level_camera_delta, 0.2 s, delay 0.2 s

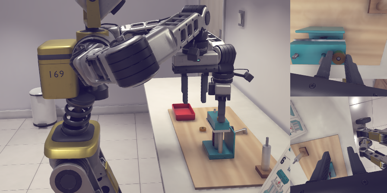R 121 288 921, 0 100 0, -100 0 -6, 37. L 240 423 1141, 0 100 0, -16 0 -99, 26. Base. Camera 581, -1 29 96, 100 3 0

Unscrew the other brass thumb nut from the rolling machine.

R500500500 L500501500500390500474
